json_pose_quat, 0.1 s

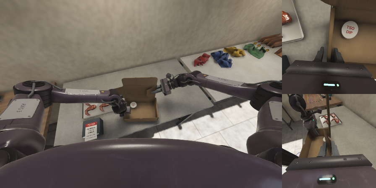R 510 -86 991, -4 87 -50, 100 5 0, 15. L 403 126 850, 21 0 -98, 1 -100 0, 34. Base. Head 0 57. Camera 126 -1 1555, 54 0 -84, 0 -100 0
{"right": {"position": [0.510, -0.086, 0.991], "rotation": [0.363, -0.597, -0.627, -0.345], "gripper": 0.015}, "left": {"position": [0.403, 0.126, 0.850], "rotation": [0.001, 0.994, 0.006, 0.106], "gripper": 0.034}, "base": [0.000, 0.000, 0.000], "head": [-0.002, 1.000]}

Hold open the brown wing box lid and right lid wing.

{"right": {"position": [0.510, -0.085, 0.991], "gripper": 0.007}, "left": {"position": [0.404, 0.127, 0.876], "rotation": [0.002, 0.994, 0.002, 0.105], "gripper": 0.039}, "head": [-0.004, 1.000]}
